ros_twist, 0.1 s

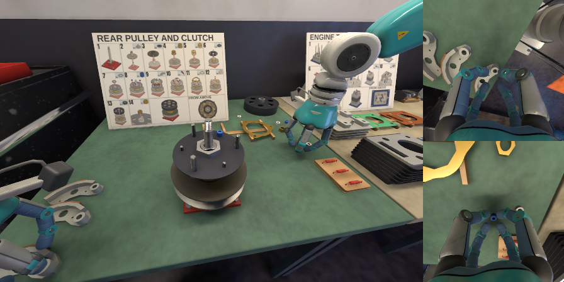R 418 -304 22, 0 1 -100, -70 -71 -1, 21, tips 0 -17 123, 17 0 123, 0 17 123, -17 0 123. L 246 212 45, -2 0 -100, -37 -93 1, 26, tips 0 19 123, 20 0 123, 0 -20 123, -19 0 123. Base. Head -9 38. Camera 162 -14 271, 78 -13 -62, -16 -99 0

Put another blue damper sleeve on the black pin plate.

right_twist: {linear: {x: 0.001, y: 0.004, z: -0.036}, angular: {x: 0.00, y: 0.00, z: 0.00}}
right_gripper: {position: 0.022}
right_thumb: {thumb_x: 0.000, thumb_y: 0.000, thumb_z: 0.000}
right_index: {index_x: 0.000, index_y: 0.000, index_z: 0.000}
right_middle: {middle_x: 0.000, middle_y: 0.000, middle_z: 0.000}
right_ring: {ring_x: 0.000, ring_y: 0.000, ring_z: 0.000}
left_twist: {linear: {x: 0.000, y: 0.000, z: 0.000}, angular: {x: 0.00, y: 0.00, z: 0.00}}
left_gripper: {position: 0.026}
left_thumb: {thumb_x: 0.000, thumb_y: 0.000, thumb_z: 0.000}
left_index: {index_x: 0.000, index_y: 0.000, index_z: 0.000}
left_middle: {middle_x: 0.000, middle_y: 0.000, middle_z: 0.000}
left_ring: {ring_x: 0.000, ring_y: 0.000, ring_z: 0.000}
cmd_vel: {linear: {x: 0.000, y: 0.000}, angular: {z: 0.00}}
head: {pan: 0.00, tilt: 0.00}
